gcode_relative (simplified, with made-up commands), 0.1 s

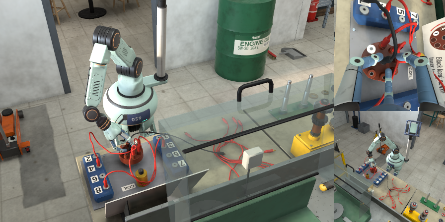R 382 -148 131, 29 57 -77, 90 -45 1, 40, tips 0 -25 147, 22 13 146, -31 15 148. Base. Camera 1617 -423 1280, -74 29 -60, 38 92 -3

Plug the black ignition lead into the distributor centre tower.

G91 G1 X-0.2 Y0.5 Z-0.5 A-3.3 B1.2 C2.3 S38.4
M100 (middle) 6.1 -1.7 -1.7
